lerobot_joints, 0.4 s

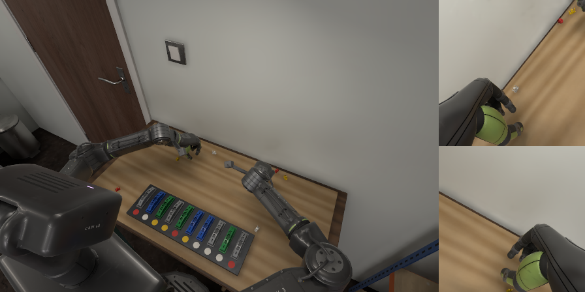R joints 86 32 -98 96 45 -57 77, 586 -72 97, 10 13 -99, 99 8 11, 9, tips 15 30 124, 16 64 126, 6 44 75, -10 40 67, -21 39 59. L joints 50 47 -48 108 46 -73 34, 536 207 95, 4 -1 -100, -97 22 -4, 9, tips 15 -30 125, 15 -64 126, 6 -44 75, -10 -40 66, -22 -39 60. Torso joints 389. Base. Camera 78 -280 883, 53 40 -74, 59 -80 -1
{"right_j1.pos": 86.4, "right_j2.pos": 32.5, "right_j3.pos": -98.2, "right_j4.pos": 96.1, "right_j5.pos": 45.3, "right_j6.pos": -56.6, "right_j7.pos": 77.1, "right_grip.pos": 9, "right_thumb_x.pos": 15.0, "right_thumb_y.pos": 29.8, "right_thumb_z.pos": 124.4, "right_index_x.pos": 15.7, "right_index_y.pos": 63.8, "right_index_z.pos": 125.7, "right_middle_x.pos": 6.2, "right_middle_y.pos": 43.6, "right_middle_z.pos": 74.5, "right_ring_x.pos": -9.6, "right_ring_y.pos": 40.0, "right_ring_z.pos": 66.5, "right_little_x.pos": -21.0, "right_little_y.pos": 39.4, "right_little_z.pos": 59.2, "left_j1.pos": 49.7, "left_j2.pos": 47.3, "left_j3.pos": -48.0, "left_j4.pos": 107.6, "left_j5.pos": 45.6, "left_j6.pos": -73.2, "left_j7.pos": 34.2, "left_grip.pos": 9, "left_thumb_x.pos": 15.2, "left_thumb_y.pos": -29.6, "left_thumb_z.pos": 124.5, "left_index_x.pos": 15.1, "left_index_y.pos": -63.7, "left_index_z.pos": 125.6, "left_middle_x.pos": 6.3, "left_middle_y.pos": -43.6, "left_middle_z.pos": 74.6, "left_ring_x.pos": -9.8, "left_ring_y.pos": -39.8, "left_ring_z.pos": 66.4, "left_little_x.pos": -21.6, "left_little_y.pos": -38.9, "left_little_z.pos": 60.0, "t1.pos": 389.4, "forward.pos": 0.0, "left.pos": 0.0, "turn_left.pos": 0.0}

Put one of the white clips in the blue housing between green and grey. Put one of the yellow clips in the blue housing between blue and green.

{"right_j1.pos": 85.0, "right_j2.pos": 28.1, "right_j3.pos": -95.3, "right_j4.pos": 82.9, "right_j5.pos": 45.6, "right_j6.pos": -62.7, "right_j7.pos": 84.1, "right_grip.pos": 9, "right_thumb_x.pos": 15.2, "right_thumb_y.pos": 30.1, "right_thumb_z.pos": 124.7, "right_index_x.pos": 15.5, "right_index_y.pos": 63.8, "right_index_z.pos": 125.7, "right_middle_x.pos": 6.2, "right_middle_y.pos": 43.6, "right_middle_z.pos": 74.7, "right_ring_x.pos": -9.7, "right_ring_y.pos": 40.1, "right_ring_z.pos": 66.8, "right_little_x.pos": -20.8, "right_little_y.pos": 39.5, "right_little_z.pos": 59.2, "left_j1.pos": 53.8, "left_j2.pos": 38.0, "left_j3.pos": -49.4, "left_j4.pos": 97.9, "left_j5.pos": 35.8, "left_j6.pos": -78.5, "left_j7.pos": 43.5, "left_grip.pos": 9, "left_thumb_x.pos": 15.3, "left_thumb_y.pos": -29.6, "left_thumb_z.pos": 124.6, "left_index_x.pos": 15.7, "left_index_y.pos": -63.6, "left_index_z.pos": 125.9, "left_middle_x.pos": 5.5, "left_middle_y.pos": -43.7, "left_middle_z.pos": 74.0, "left_ring_x.pos": -10.5, "left_ring_y.pos": -39.9, "left_ring_z.pos": 65.9, "left_little_x.pos": -21.4, "left_little_y.pos": -39.7, "left_little_z.pos": 59.4, "t1.pos": 389.6, "forward.pos": 0.0, "left.pos": -0.1, "turn_left.pos": 0.0}
